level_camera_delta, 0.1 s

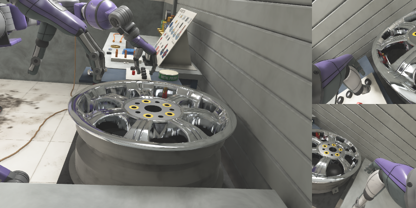R -154 154 508, 0 100 0, 100 0 9, 96, tips 15 -12 123, 21 106 124, 4 106 125, -13 107 122. L -14 295 1075, 1 100 0, -100 1 -9, 19, tips 15 -24 124, 15 -72 125, 6 -44 74, -10 -40 66. Base. Camera 1197, 4 37 93, 99 -10 0

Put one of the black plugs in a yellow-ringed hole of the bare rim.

R500500500 L500512499500500501487t500492500i500511500m500500500r500500499 B500500500
